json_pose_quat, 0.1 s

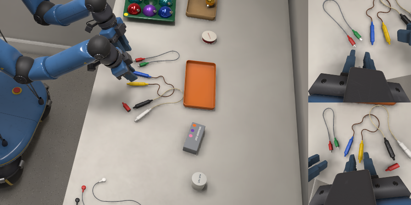R 712 -100 75, 42 34 -84, 50 -86 -10, 23. L 657 18 60, 52 -11 -84, -21 -98 0, 24. Camera 949 -1211 1398, -8 60 -79, 97 22 7
{"right": {"position": [0.712, -0.100, 0.075], "rotation": [0.116, -0.931, -0.236, -0.255], "gripper": 0.023}, "left": {"position": [0.657, 0.018, 0.060], "rotation": [0.029, 0.955, -0.103, 0.277], "gripper": 0.024}}

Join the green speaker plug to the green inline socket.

{"right": {"position": [0.718, -0.059, 0.071], "rotation": [0.107, -0.922, -0.273, -0.251]}, "left": {"position": [0.615, 0.044, 0.061], "rotation": [0.039, 0.950, -0.132, 0.280]}}
